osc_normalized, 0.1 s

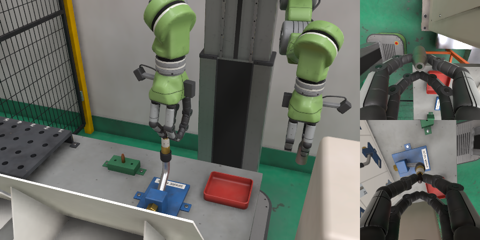R 555 -22 191, 1 0 -100, -98 20 -1, 3, tips 19 -9 146, 18 10 146, -18 4 146, -18 -6 145. L 429 246 126, 0 0 -100, 100 0 0, 19, tips 18 16 145, 18 -19 145, -18 -4 145, -18 5 145. Base. Camera 1146 204 627, -80 -28 -54, -33 95 -1

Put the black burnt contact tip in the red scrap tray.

[-0.024, -0.004, -0.002, -0.003, 0.007, 0.340, 1.00, 0.000, 0.000, 0.000, 0.000, 0.000, 0.000, 0.000, 0.000, 0.000, 0.000, 0.000, 0.000, 0.000, 0.000, 0.000, 0.000, 0.000, 0.000, 0.94, 0.000, 0.000, 0.000, 0.000, 0.000, 0.000, 0.000, 0.000, 0.000, 0.000, 0.000, 0.000, 0.000, 0.000, 0.000]
